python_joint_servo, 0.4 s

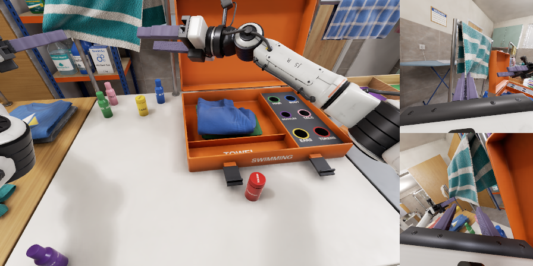R joints 80 20 -65 66 -57 29 -9, 691 77 1037, 44 89 -7, 67 -38 -64, 60. L joints 81 2 71 56 22 -99 116, 726 322 1043, 71 -70 3, -69 -68 26, 3. Torso joints 203. Base. Head -5 42. Camera 153 -7 1179, 74 -7 -67, -9 -100 0
right.servo_j([1.396, 0.351, -1.136, 1.146, -0.999, 0.514, -0.150])
right.gripper.move(0.060)
left.servo_j([1.418, 0.038, 1.242, 0.973, 0.382, -1.727, 2.026])
left.gripper.move(0.003)
torso.move(0.203)
base.move(0.000, 0.000, 0.000)
head.move(-0.088, 0.734)

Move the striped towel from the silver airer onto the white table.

right.servo_j([1.402, 0.351, -1.147, 1.141, -0.977, 0.513, -0.081])
left.servo_j([1.418, 0.037, 1.242, 0.976, 0.382, -1.727, 2.025])
left.gripper.move(0.000)
